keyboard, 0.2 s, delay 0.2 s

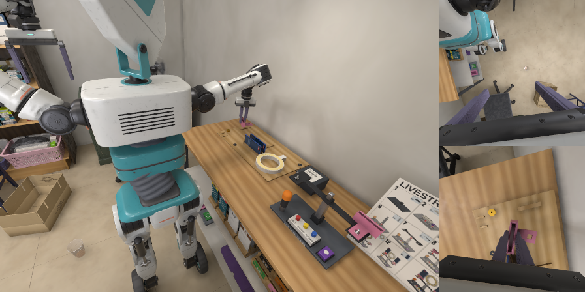R 197 603 1215, -1 100 1, 99 1 12, 19. L -650 248 786, 0 100 0, -88 0 -48, 128. Base. Camera 720, 3 56 83, 100 -6 0

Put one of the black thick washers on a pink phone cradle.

R> d3 r21 s11 e8 x9
